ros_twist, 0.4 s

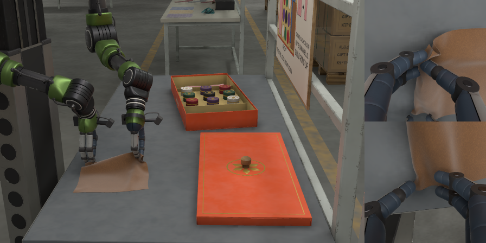R 209 -133 840, 0 -1 -100, 22 -97 1, 25, tips 0 -22 146, 12 20 147, -12 20 147. L 356 -98 848, -1 1 -100, 22 -97 -1, 0, tips 0 2 144, 12 -6 147, -12 -12 143. Base. Camera 958 -1426 1480, -30 89 -34, 95 31 -2

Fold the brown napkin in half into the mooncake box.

right_twist: {linear: {x: -0.001, y: 0.003, z: 0.008}, angular: {x: 0.00, y: 0.00, z: 0.00}}
right_gripper: {position: 0.038}
right_thumb: {thumb_x: 0.000, thumb_y: -0.011, thumb_z: 0.000}
right_index: {index_x: 0.000, index_y: 0.013, index_z: 0.000}
right_middle: {middle_x: 0.000, middle_y: 0.013, middle_z: 0.000}
left_twist: {linear: {x: 0.000, y: 0.000, z: 0.000}, angular: {x: 0.00, y: 0.00, z: 0.00}}
left_gripper: {position: 0.000}
left_thumb: {thumb_x: 0.000, thumb_y: 0.000, thumb_z: 0.000}
left_index: {index_x: 0.000, index_y: 0.000, index_z: 0.000}
left_middle: {middle_x: 0.000, middle_y: 0.000, middle_z: 0.000}
cmd_vel: {linear: {x: 0.000, y: 0.000}, angular: {z: 0.000}}
